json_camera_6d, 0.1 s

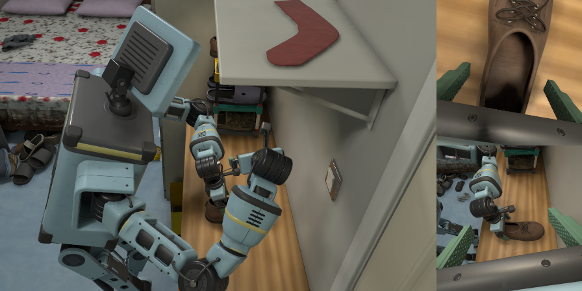R 96 31 1069, -13 -8 99, 98 -19 12, 110. L 31 221 1430, 32 72 62, 3 64 -77, 110. Base. Camera 1152, 5 -76 -64
{"right": {"position": [0.096, 0.031, 1.069], "rotation": [-0.178, -0.979, -0.102, 0.975, -0.189, 0.116], "gripper": 0.110}, "left": {"position": [0.031, 0.221, 1.430], "rotation": [0.946, -0.269, -0.183, 0.035, 0.643, -0.765], "gripper": 0.110}, "base": [0.000, 0.000, 0.000]}

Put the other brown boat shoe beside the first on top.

{"right": {"position": [0.095, 0.031, 1.069], "rotation": [-0.178, -0.979, -0.102, 0.975, -0.189, 0.116], "gripper": 0.110}, "left": {"position": [0.048, 0.242, 1.447], "rotation": [0.946, -0.267, -0.186, 0.029, 0.637, -0.770], "gripper": 0.110}, "base": [0.000, 0.000, 0.000]}
